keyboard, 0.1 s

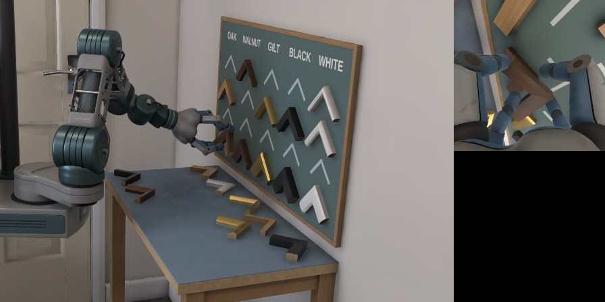R 4 475 1869, 87 35 35, 49 -66 -57, 84, tips 0 -51 157, 33 0 154, 0 53 158, -33 0 154. Base. Camera 641, 1 27 96, 100 -5 0

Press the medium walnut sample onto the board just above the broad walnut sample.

> d6 r8 w2 i2 l4 x15
